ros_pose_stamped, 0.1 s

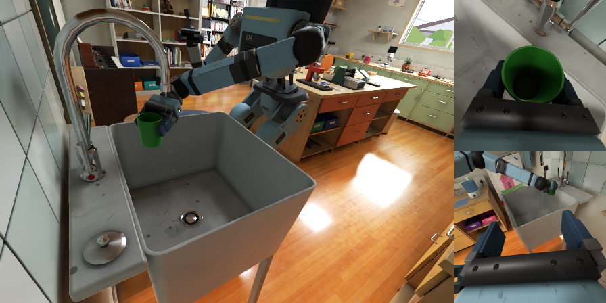R 464 -101 572, 36 93 -7, 93 -36 0, 94. L 797 390 382, 71 51 -48, 59 -81 1, 69. Camera 928 971 682, -50 -68 -54, -85 52 12
right_pose: {position: {x: 0.4643, y: -0.1009, z: 0.5717}, orientation: {x: -0.604, y: -0.413, z: -0.562, w: 0.387}}
right_gripper: {position: 0.0940}
left_pose: {position: {x: 0.7972, y: 0.3900, z: 0.3820}, orientation: {x: -0.819, y: -0.267, z: -0.485, w: 0.154}}
left_gripper: {position: 0.0693}

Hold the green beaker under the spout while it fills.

right_pose: {position: {x: 0.4643, y: -0.1010, z: 0.5716}, orientation: {x: -0.604, y: -0.413, z: -0.562, w: 0.386}}
left_pose: {position: {x: 0.7576, y: 0.4161, z: 0.3765}, orientation: {x: -0.798, y: -0.323, z: -0.471, w: 0.192}}
left_gripper: {position: 0.0648}
